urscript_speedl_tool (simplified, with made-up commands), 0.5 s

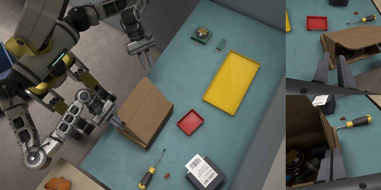R -123 981 287, 73 47 -49, -56 1 -83, 2. L -5 847 507, 32 73 -61, -89 0 -46, 16. Base. Camera 1099, -3 91 41, 100 3 0

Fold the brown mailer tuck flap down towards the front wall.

right: speedl(in_tool([0.000, 0.000, 0.000, 0.00, 0.00, 0.00]), a=5)
right: rq_move(245)
left: speedl(in_tool([0.132, 0.144, 0.075, 0.01, -0.01, -0.02]), a=5)
left: rq_move(217)
set_base([0.000, 0.000, 0.000])
